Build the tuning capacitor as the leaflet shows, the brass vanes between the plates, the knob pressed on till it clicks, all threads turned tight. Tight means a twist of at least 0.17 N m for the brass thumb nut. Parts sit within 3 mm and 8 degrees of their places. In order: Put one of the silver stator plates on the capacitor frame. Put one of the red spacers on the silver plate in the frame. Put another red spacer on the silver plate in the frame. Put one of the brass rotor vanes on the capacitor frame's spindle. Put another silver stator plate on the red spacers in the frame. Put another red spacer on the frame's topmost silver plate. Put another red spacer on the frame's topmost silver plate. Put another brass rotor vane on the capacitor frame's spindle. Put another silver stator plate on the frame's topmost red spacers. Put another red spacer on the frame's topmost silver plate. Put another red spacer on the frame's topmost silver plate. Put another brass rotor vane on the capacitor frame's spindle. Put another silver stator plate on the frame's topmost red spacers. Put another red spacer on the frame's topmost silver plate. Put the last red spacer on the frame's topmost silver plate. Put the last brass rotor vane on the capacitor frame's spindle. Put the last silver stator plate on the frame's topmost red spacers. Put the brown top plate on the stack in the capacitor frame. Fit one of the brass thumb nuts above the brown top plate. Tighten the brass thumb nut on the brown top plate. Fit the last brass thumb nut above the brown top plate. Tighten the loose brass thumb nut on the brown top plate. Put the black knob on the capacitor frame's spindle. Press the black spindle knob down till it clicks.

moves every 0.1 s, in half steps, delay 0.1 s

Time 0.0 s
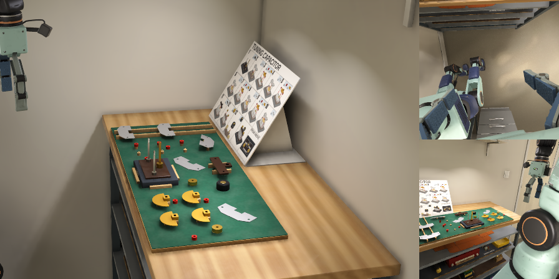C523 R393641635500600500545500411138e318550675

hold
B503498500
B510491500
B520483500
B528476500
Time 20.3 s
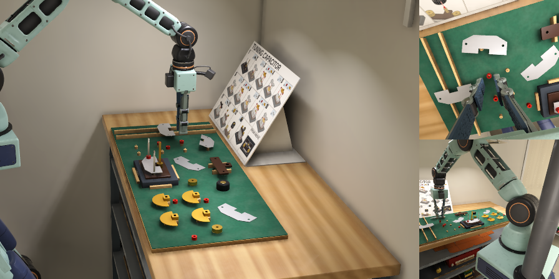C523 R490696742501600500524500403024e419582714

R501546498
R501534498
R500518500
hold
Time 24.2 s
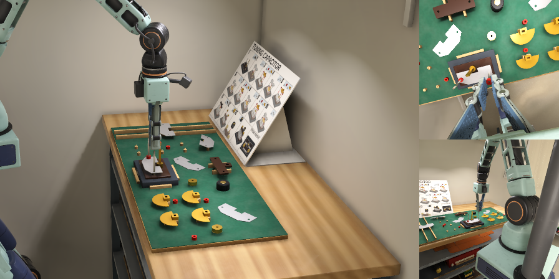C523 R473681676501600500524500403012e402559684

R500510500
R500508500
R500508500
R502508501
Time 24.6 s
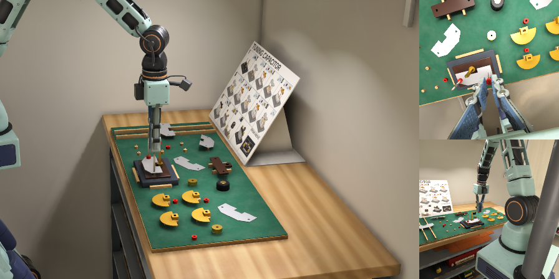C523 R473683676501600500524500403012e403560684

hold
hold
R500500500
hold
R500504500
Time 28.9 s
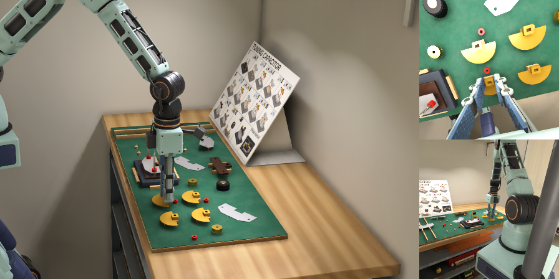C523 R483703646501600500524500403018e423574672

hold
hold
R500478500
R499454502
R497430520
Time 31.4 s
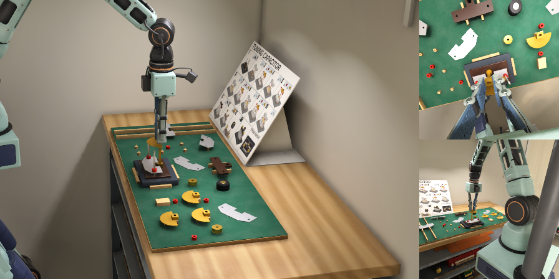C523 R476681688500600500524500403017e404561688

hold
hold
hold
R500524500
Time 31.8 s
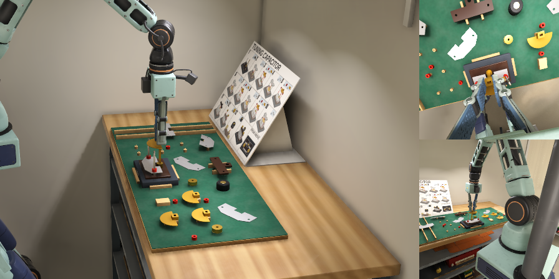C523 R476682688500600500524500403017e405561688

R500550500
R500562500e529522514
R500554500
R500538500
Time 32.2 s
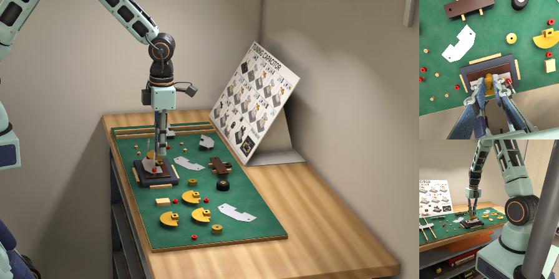C523 R476693688499600500524500403017e410566691

R500522500500500500510
R500510500500500500508
hold
hold
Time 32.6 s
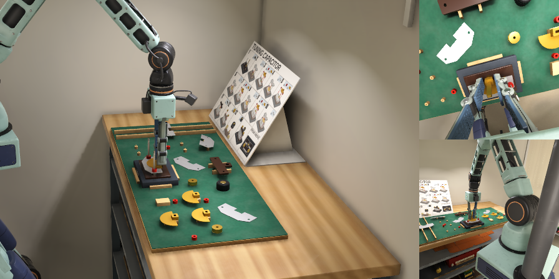C523 R476696688500600500524500403026e412567691

hold
hold
R500466500
R500434500
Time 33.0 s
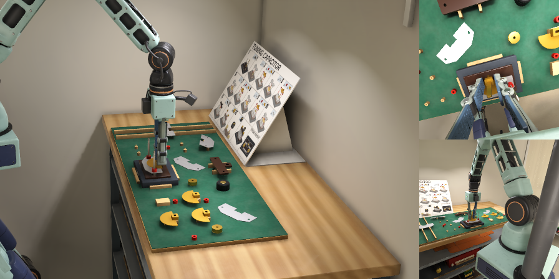C523 R476694688499600500524500403026e411566691

R498416499
R498424508500500500540
R502444544500500500540
R504468584500500500540
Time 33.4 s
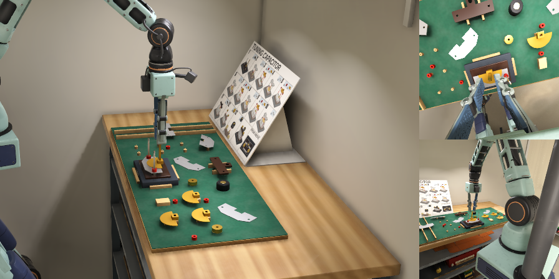C523 R476678692500600500524500403035e402561690

R504488605500500500540
R501498610500500500540
R501504610500500500540
R503510611500500500540
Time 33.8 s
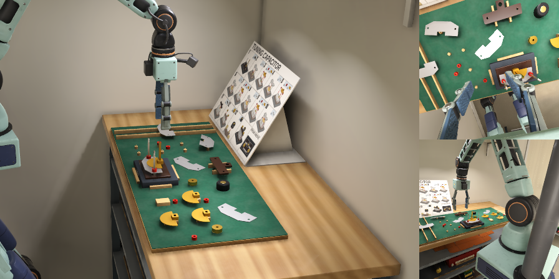C523 R477677715500600499524499403089e403563698

R502522604502500501527
R503532602
R502542598
R502548598
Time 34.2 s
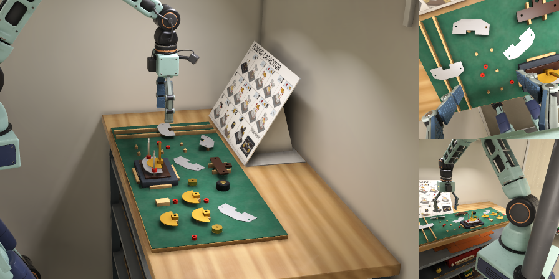C523 R477683737500600500524500403116e407569709

R503550596
R502550598
R502550598
R502548590
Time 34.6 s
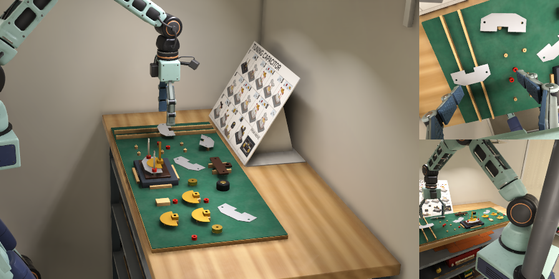C523 R478694758500600500524500403116e412580721

R501530556
R501510519
hold
hold
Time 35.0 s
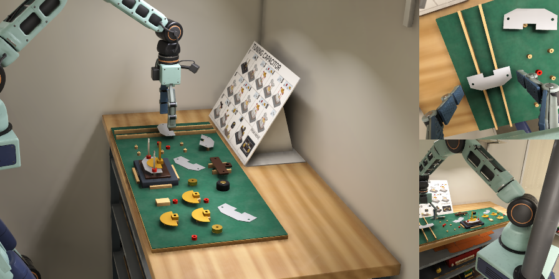C523 R478698766500600500524500403116e413585725

R500520500
R500538500
R502544501
R502534501
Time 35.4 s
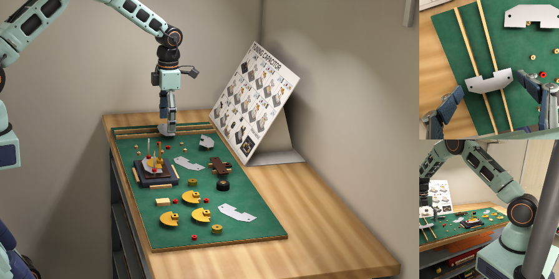C523 R478704766500600500524500403116e415588726

R501520498
hold
hold
R500498500501500498486
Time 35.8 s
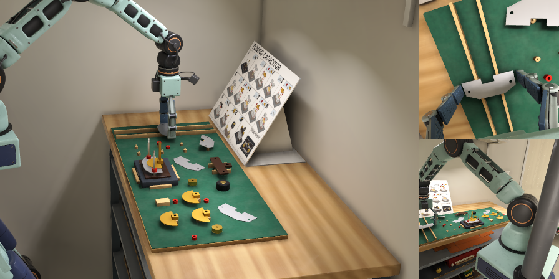C523 R478707766500600500524500403116e416589726

hold
R500500500
hold
hold
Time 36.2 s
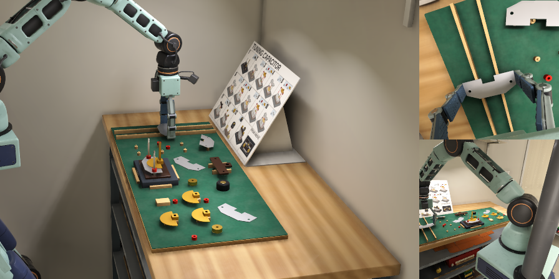C523 R478706766501600501524500403105e415588726

hold
R500478500500500500496
R500454494
R496444462
R493448428
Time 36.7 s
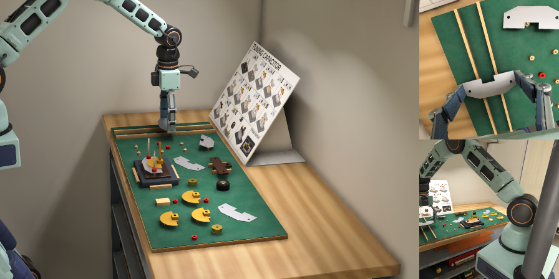C523 R478699763501600501524500403105e413583723

R494450409
R492448407499500502500
R492450409
R492450409
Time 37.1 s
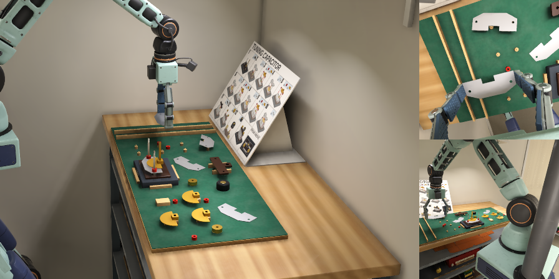C523 R476688743501600501524501403105e408571711

R492452407
R494456407
R494464403
R492474400
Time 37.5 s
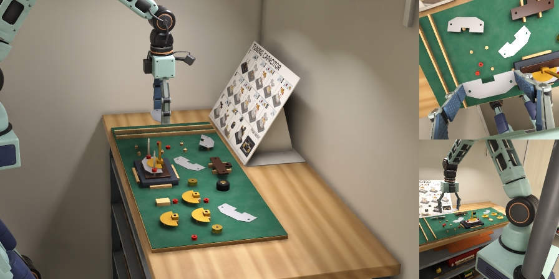C523 R475679722501600501524501403105e402563700

R491488398
R491496396
R494500395
R495504399
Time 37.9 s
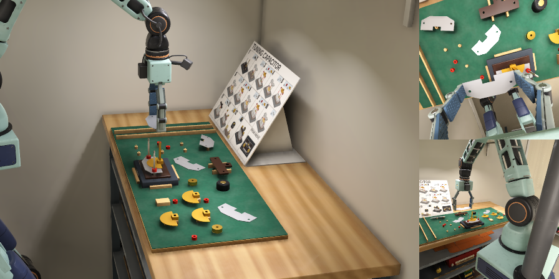C523 R473677700501600501524501403105e399559691

R493528419
R495548445e524510496
R499538473
R500516492
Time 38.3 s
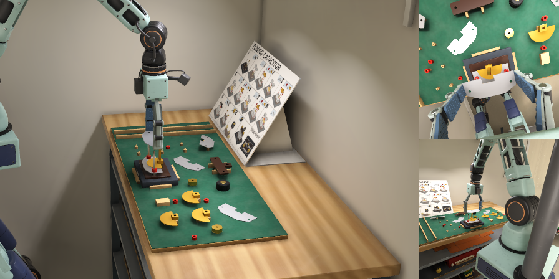C523 R472684687500600501524501403105e403560688

hold
hold
hold
R499504502
R499508502
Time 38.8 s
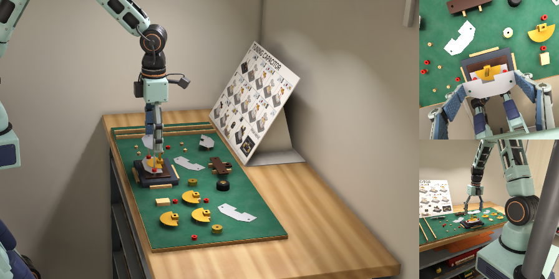C523 R472684687501600501524500403105e403560688

R500510500
R500508500
R500508500
R500508500
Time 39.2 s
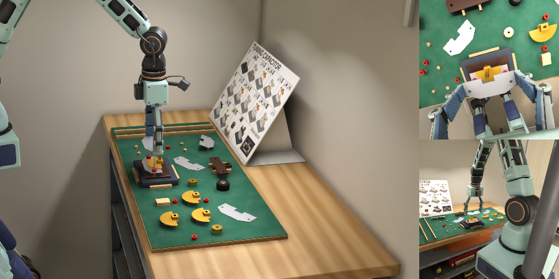C523 R472686687501600501524500403105e404561688

hold
hold
hold
R500520500
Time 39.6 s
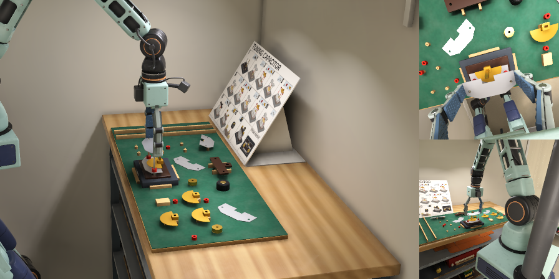C523 R472687687501600501524500403105e404561689

R500540500
R500550500
R500546500
R500532500
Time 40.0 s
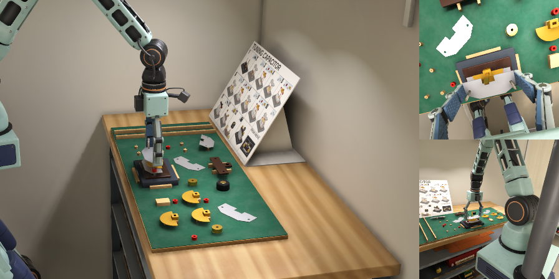C523 R472697687500600501524500403105e410565690

R500520500500500500510
R500508500500500500509
R500502500
hold
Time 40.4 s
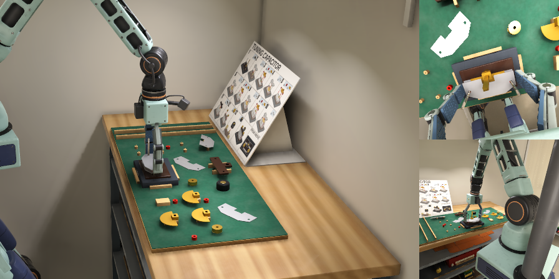C523 R472699687500600501524500403114e411566690

hold
hold
R500462500
R500422500
R500402500
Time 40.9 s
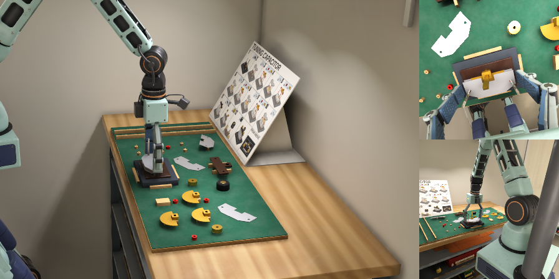C523 R472694687500600501524501403114e406562689

R502412492500500500460
R514440458500500500460
R528466423499500502460
R534486399501500502460
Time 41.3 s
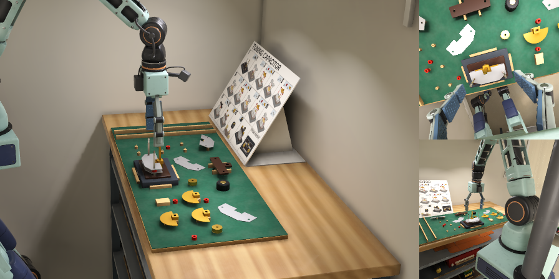C523 R474677681501600501524500403096e401559685

R536498398500500500460
R534504397500500500460
R534508397498500499463
R534516399
